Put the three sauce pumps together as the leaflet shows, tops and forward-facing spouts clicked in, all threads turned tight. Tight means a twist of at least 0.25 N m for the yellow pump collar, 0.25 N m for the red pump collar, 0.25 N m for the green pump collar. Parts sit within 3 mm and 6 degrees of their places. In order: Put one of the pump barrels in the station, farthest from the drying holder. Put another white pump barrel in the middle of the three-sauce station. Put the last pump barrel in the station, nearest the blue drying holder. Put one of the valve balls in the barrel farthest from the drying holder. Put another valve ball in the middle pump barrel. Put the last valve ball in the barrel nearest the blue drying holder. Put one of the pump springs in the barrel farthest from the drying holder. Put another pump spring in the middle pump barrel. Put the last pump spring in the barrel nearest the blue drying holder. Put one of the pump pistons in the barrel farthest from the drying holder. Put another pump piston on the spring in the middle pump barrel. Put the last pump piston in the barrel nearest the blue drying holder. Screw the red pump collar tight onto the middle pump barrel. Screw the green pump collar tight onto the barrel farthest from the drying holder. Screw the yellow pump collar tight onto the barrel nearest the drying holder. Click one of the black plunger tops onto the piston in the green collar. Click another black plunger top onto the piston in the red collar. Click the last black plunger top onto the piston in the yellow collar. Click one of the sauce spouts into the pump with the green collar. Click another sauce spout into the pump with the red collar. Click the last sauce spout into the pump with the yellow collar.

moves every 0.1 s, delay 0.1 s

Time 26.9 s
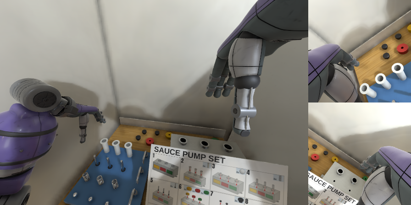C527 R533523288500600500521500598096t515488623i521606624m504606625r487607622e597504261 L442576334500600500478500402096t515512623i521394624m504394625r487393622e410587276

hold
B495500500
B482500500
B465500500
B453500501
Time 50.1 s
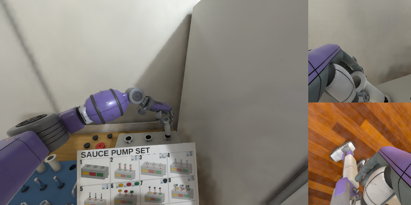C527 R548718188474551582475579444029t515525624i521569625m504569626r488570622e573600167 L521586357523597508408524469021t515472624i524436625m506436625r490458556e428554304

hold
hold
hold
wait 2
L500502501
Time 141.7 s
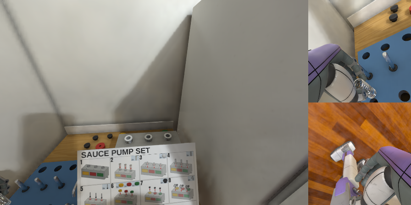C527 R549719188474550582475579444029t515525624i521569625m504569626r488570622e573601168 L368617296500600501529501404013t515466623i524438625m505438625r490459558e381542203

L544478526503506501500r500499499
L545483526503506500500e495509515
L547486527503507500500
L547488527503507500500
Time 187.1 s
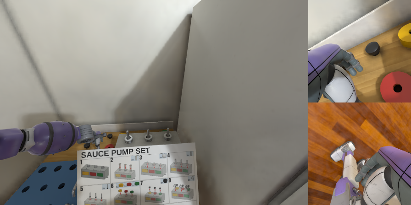C527 R549719188474551582475579444029t515525624i521569625m504569626r488570622e573600167 L418638369500600500532500405068t514495624i524412626m507412625r490460566e399550287

L500479500
L500486500
L500490500
hold
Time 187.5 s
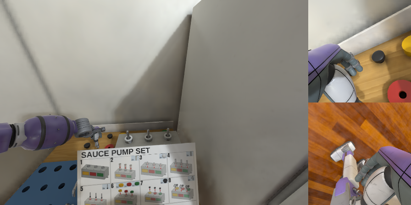C527 R549719188474551582475579444029t515525624i521569625m504569626r488570622e573601168 L418629369500600500532500405068t514495624i524412626m507412625r490460566e397546285

hold
hold
L504498500500502500500
L509495499500505500500
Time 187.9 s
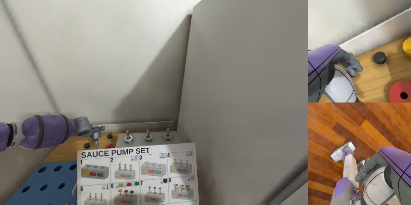C527 R549719188474551582475579444029t515525624i521569625m504569626r488570622e573601168 L418628369500600500532500405068t514495624i524412626m507412625r490460566e397545285

L517491497500508500500
L523489495500511500500
L526491494500512500500
L526495494500513500500
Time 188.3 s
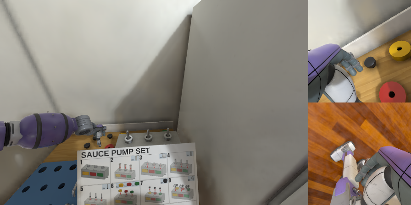C527 R549719188474551582475579444029t515525624i521569625m504569626r488570622e573601168 L426624367500600500520500402068t514495624i524412626m507412625r490460566e396544284

L521503496500510500500e502498502
L515510497500507500500e505500506
L508512498500504500500
L503510500
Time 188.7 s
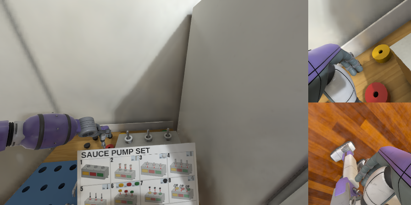C527 R548719188474551582475579444029t515525624i521569625m504569626r488570622e573601168 L433626365500600500507500400068t514495624i524412626m507412625r490460566e397544285

L500505500
L500502500
hold
hold
L500504500
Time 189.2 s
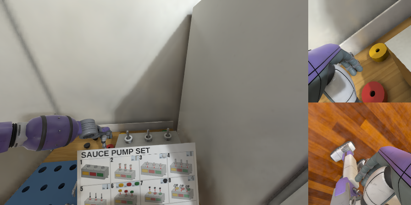C527 R549719188474551582475579444029t515525624i521569625m504569626r488570622e573601167 L434628365500600500506500400068t515495624i524412626m507412625r490460566e397545286

L500510500
L500518500
L500523500
L500525500
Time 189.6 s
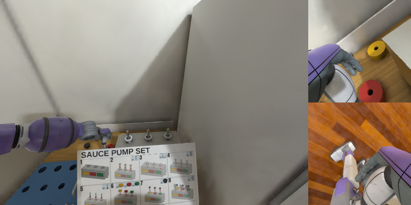C527 R549719188474551582475579444029t515525624i521569625m504569626r488570622e573601168 L434632365500600500506500400068t515495624i524412626m507412625r490460566e398547286

L500522500
L500516500
L500509500
hold
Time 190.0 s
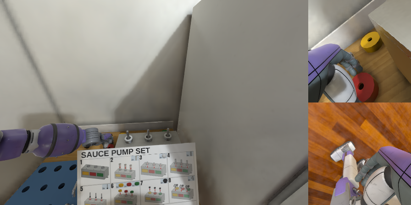C527 R549719188474551582475579444029t515525624i521569625m504569626r488570622e573601167 L434641365500600500506500400068t515495624i524412626m507412625r490460566e401551288

L500501500
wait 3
Lt500496500i500502500m500503500
Lt500494500i500504500m500505500
Li500504500m500505500
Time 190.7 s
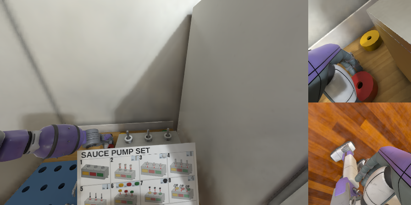C527 R549719188474551582475579444029t515525624i521569625m504569626r488570622e573601167 L434642365500600500506500400067t515494624i524412626m507412625r490460566e401552288

Lt500495500i500505500m500505500
Lt500496500i500505500m500505500
Lt500496500i500505500m500505500
Lt500496500i500505500m500505500
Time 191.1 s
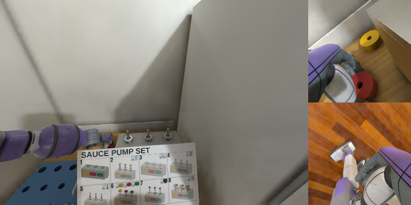C527 R549719188474551582475579444029t515525624i521569625m504569626r488570622e573601167 L434642365500600500506500400054t515488624i524418626m507419625r490460566e401552288

Lt500501500i500505500m499500500
Lt501497500i500501500m500501500
Lt501490499i499503499m500504499r500499498
Lt501482498i499506499m500508498r500500497
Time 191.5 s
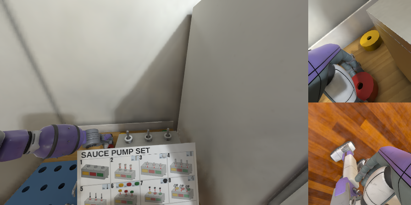C527 R549719188474551582475579444029t515525624i521569625m504569626r488570622e573601167 L434642365500600500506500400052t515488624i524421626m506421626r490460566e401552288

Lt501482498i499508499m500509498r500500497
Lt501482498i499510499m500510498r500500497
L500495500r500500497
L501487500t501482497r500500497
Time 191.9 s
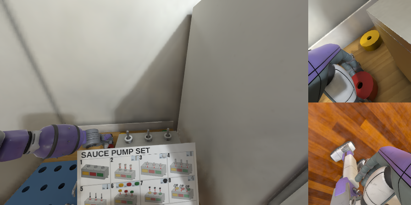C527 R549719188474551582475579444029t515525624i521569625m504569626r488570622e573601167 L434642365500600500506500400049t515486624i524422625m506421625r490460562e401552288

L502473500500499500500r500500497e494485496
L503462500e491480493
L507453499500497500500r500499497e491479493
L512448498499496500500e493480494
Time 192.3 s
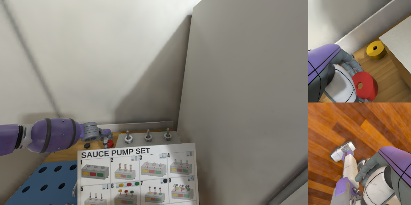C527 R549719188474551582475579444029t515525624i521569625m504569626r488570622e573601168 L435630365500600501507501400049t515486624i524422625m506422625r490460559e399547287

L519448498499494500500e498482498
L524450498500492500500r500499499e503483503
L531452497500489500500e509482509
L535454496499487500500e516481515
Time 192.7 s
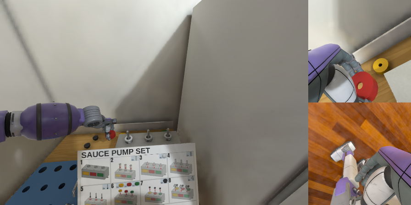C527 R549719188474551582475579444029t515525624i521569625m504569626r488570622e573601168 L443609364500600501517501401049t515486624i524422625m506422625r490458556e397539286

L541457495499486500500i500509499r500499499
L544462495500485500500
L548466495500484500500
L550469494499483500500e544481528
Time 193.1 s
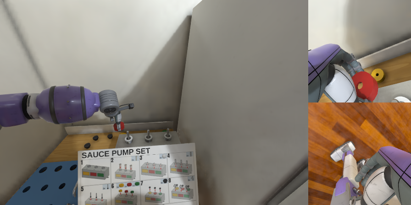C527 R549719188474550582475579444029t515525624i521569625m504569626r488570622e573601168 L459592362500600501537500407049t515486624i524422625m507422625r490457555e406533293

L552472494499482500500e550481527
L551475494500482501500e552484523
L549479494500483501500e553487519
L546483494500484500500e552489515
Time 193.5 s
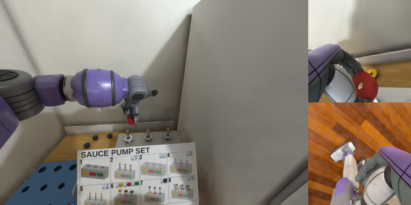C527 R549719188474551582475579444029t515525624i521569625m504569626r488570622e573600167 L480580359500600500559500420049t515486624i524422625m507422625r490457555e425525303

L539488495500486500500
L530491496500489500500
L520494498500493500500
L512496499500496500500
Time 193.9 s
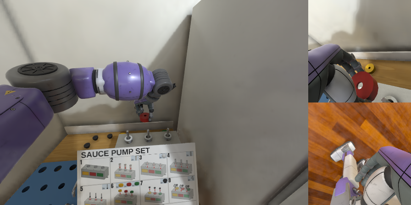C527 R548719188474551582475579444029t515525624i521569625m504569626r488570622e573601168 L495575356500600500573500432049t515486624i524422625m507422625r490457555e444522307

hold
L501500500
hold
hold
L500504500
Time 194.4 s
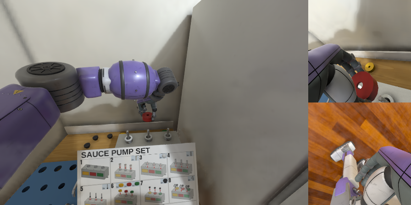C527 R549719188474551582475579444029t515525624i521569625m504569626r488570622e573601168 L497575356500600500575500434049t515486624i524422625m507422625r490457555e448522308

L500510500
L500519501
L499527501
L499532500
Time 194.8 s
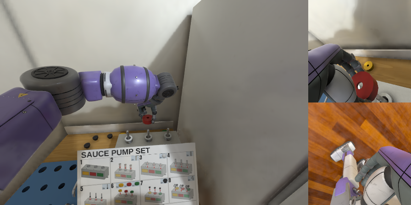C527 R549719188474551582475579444029t515525624i521569625m504569626r488570622e573601168 L497580356500600500575500434049t515486624i524422625m507422625r490457555e448524308

L500533500e500514502
L500529500e502511502
L500523500
L500516500
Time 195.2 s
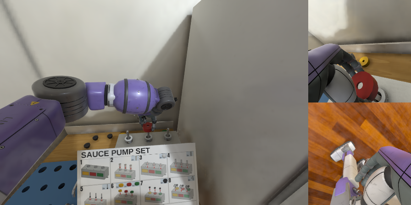C527 R548719188474551582475579444029t515525624i521569625m504569626r488570622e573600167 L497593356500600500575500434049t515486624i524422625m507422625r490457555e448530309

L500508500
L500504500
hold
hold
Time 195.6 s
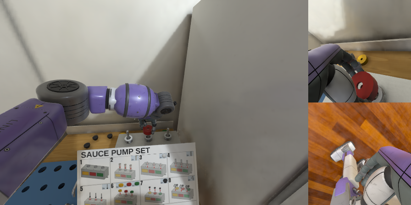C527 R549718188474551582475579444029t515525624i521569625m504569626r488570622e573600167 L497596356500600500575500434049t515486624i524422625m507422625r490457555e449532309

hold
L500501500
L500503500
L500505500
L500505500
L500504500
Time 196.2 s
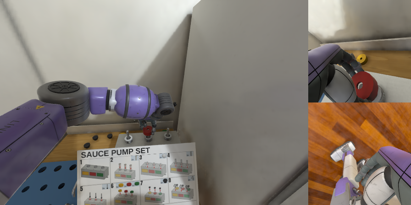C527 R549718188474551582475579444029t515525624i521569625m504569626r488570622e573600167 L497598356500600500575500434049t515486624i524422625m507422625r490457555e449533310

L500504500
L500504500
L500505500
L500505500
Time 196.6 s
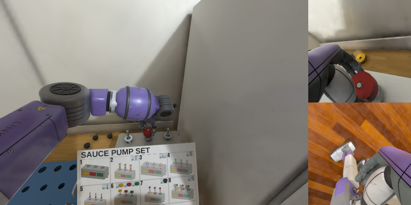C527 R549718188474551582475579444029t515525624i521569625m504569626r488570622e573600167 L497599356500600500575500434049t515486624i524422625m507422625r490457555e449534310

L500505500
L500504500
L499504501
L499505501
